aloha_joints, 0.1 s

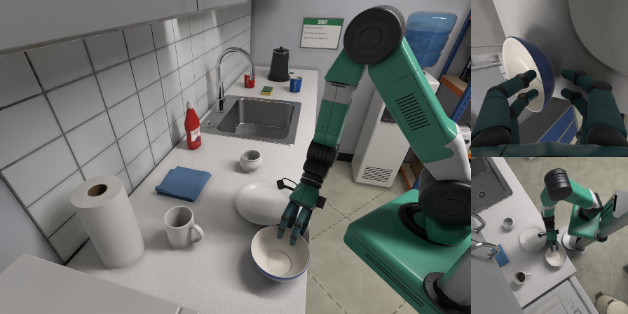R joints -28 34 145 90 44 1, 236 293 959, -31 61 -72, 33 -64 -69, 39, tips 18 -28 147, 18 27 146, -18 27 146, -18 -28 147. Torso joints 849. Camera -67 624 1520, 72 -39 -57, -48 -88 0
[-0.497, 0.590, 2.535, 1.578, 0.762, 0.025, 0.31, 0.018, -0.028, 0.147, 0.018, 0.027, 0.146, -0.018, 0.027, 0.146, -0.018, -0.028, 0.147, 0.849]

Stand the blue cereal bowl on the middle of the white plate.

[-0.497, 0.590, 2.536, 1.579, 0.762, 0.025, 0.24, 0.018, -0.023, 0.147, 0.018, 0.023, 0.146, -0.018, 0.023, 0.146, -0.018, -0.023, 0.147, 0.849]
